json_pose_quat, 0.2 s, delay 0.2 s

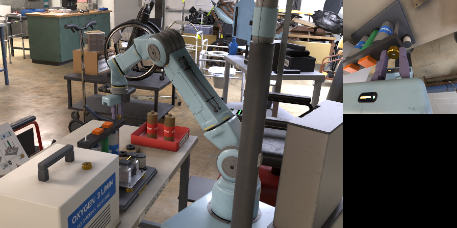R 625 -41 244, -1 1 -100, 9 -100 -1, 25. Base. Camera -419 925 735, 59 -74 -32, -77 -64 4
{"arm": {"position": [0.625, -0.041, 0.244], "rotation": [0.005, -0.999, -0.045, 0.003], "gripper": 0.025}, "base": [0.000, 0.000, 0.000]}

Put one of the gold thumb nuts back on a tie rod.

{"arm": {"position": [0.625, -0.040, 0.243], "rotation": [0.004, -0.999, -0.046, 0.006], "gripper": 0.040}}
